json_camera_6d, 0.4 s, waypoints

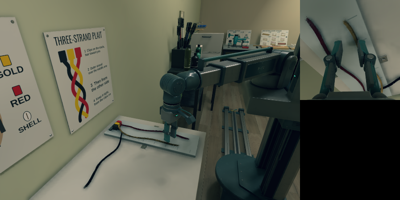R 84 150 709, 2 90 43, -71 31 -63, 28. Base. Camera 1271, -2 -90 -43
{"arm": {"position": [0.084, 0.150, 0.709], "rotation": [0.702, 0.295, -0.648, -0.712, 0.312, -0.629], "gripper": 0.028}, "base": [0.000, 0.000, 0.000]}

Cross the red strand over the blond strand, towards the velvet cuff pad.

{"arm": {"position": [0.139, 0.137, 0.737], "rotation": [0.822, 0.233, -0.519, -0.569, 0.364, -0.737], "gripper": 0.028}, "base": [0.000, 0.000, 0.000]}
